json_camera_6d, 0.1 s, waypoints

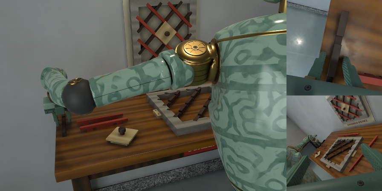R 724 -248 901, -92 5 39, 39 2 92, 110. L -321 106 1005, -3 79 61, 96 -15 25, 36. Base. Camera 484, -5 -92 -38
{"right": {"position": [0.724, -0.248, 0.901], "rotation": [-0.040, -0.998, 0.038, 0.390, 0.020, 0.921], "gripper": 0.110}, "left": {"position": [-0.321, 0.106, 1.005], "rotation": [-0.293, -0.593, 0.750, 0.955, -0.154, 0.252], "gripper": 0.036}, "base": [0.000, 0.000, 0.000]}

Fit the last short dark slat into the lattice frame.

{"right": {"position": [0.724, -0.248, 0.901], "rotation": [-0.040, -0.998, 0.038, 0.390, 0.019, 0.921], "gripper": 0.110}, "left": {"position": [-0.321, 0.105, 1.004], "rotation": [-0.289, -0.590, 0.754, 0.957, -0.154, 0.247], "gripper": 0.000}, "base": [0.000, 0.000, 0.001]}
